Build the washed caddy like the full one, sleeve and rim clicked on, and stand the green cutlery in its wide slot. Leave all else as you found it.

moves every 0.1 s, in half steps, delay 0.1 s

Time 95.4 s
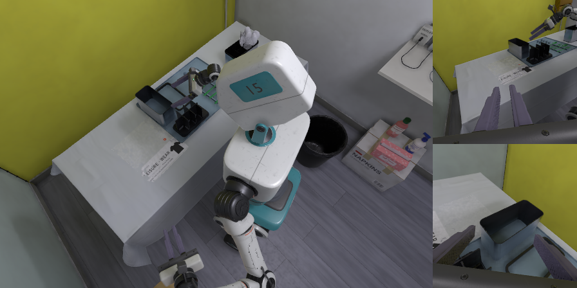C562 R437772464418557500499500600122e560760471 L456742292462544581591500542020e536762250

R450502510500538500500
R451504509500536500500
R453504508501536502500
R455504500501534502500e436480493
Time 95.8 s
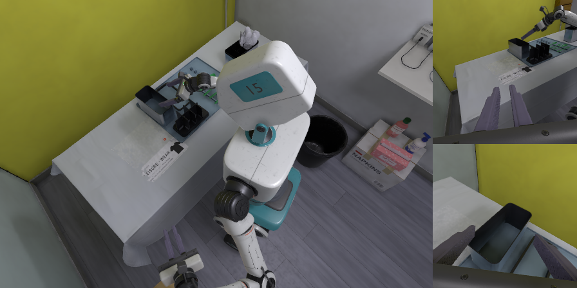C562 R426772466421558522527500596122e545765463 L455742292462544581591500542020e536762250

R462506500500530500500e446424538
R469508510500528500500e449398551
R468516513498532501500e441402530
R466522510499534498500e429422500
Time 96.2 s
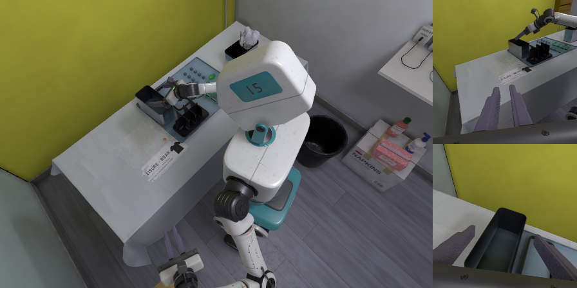C562 R418774467428557540549500587122e532747470 L456742292462544581591500542020e536763250

R474520507499530498500e437450483
R485520502500522500500e457474480
R494516501500512500500e478490488
hold
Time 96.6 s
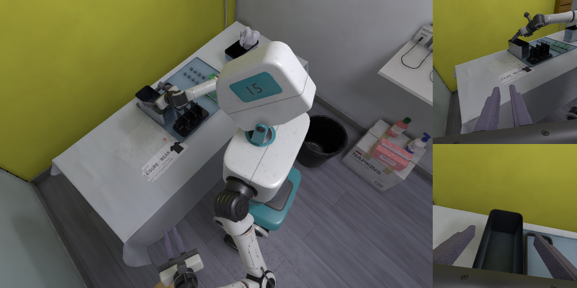C562 R413778468438557554565500576122e522740466 L455742292462544581591500542020e536763250

hold
hold
R497516502
R493530504e499500498
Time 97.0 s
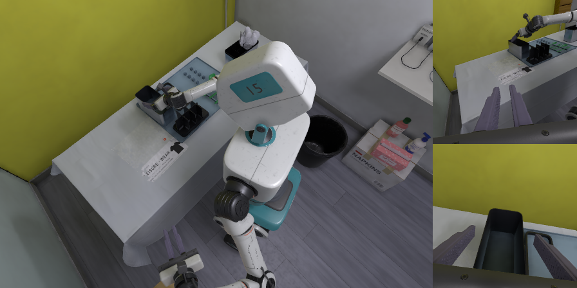C562 R413779468438557554566500575122e521740466 L456742292462544581591500542020e536763250

R492538505e496496498
R491534508e496496498
R491534508e495498496
R493528507e495498496
